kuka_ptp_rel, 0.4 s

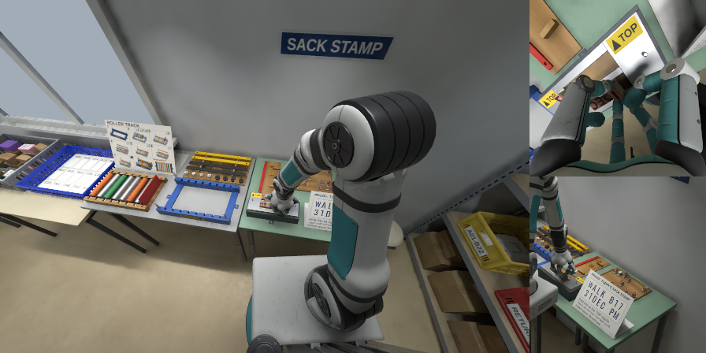R joints -16 17 139 -15 17 -137, 427 90 102, 15 -3 -99, -97 21 -16, 17, tips 0 -23 147, 26 -9 109, 7 11 147, -8 11 147, -26 -8 108. Torso joints 731. Base. Camera 17 185 851, 62 -2 -78, -3 -100 0

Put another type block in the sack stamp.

PTP_REL {A1 0.66, A2 1.64, A3 -2.10, A4 5.67, A5 2.92, A6 -6.13}
GRIP(1.6)
